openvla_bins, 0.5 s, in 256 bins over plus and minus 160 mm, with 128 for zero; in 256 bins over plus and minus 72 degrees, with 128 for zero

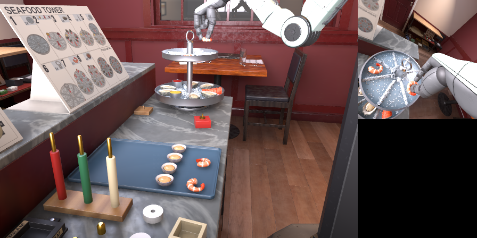R 108 -354 1208, -1 93 36, -82 -21 53, 2, tips 19 40 149, 21 70 150, 8 53 82, -13 50 73. Base. Camera 404, 0 -93 -36

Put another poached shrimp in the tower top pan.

88 134 178 128 137 132 0 128 128 128 128 128 128 128 128 128 128 128 128 128 128 128
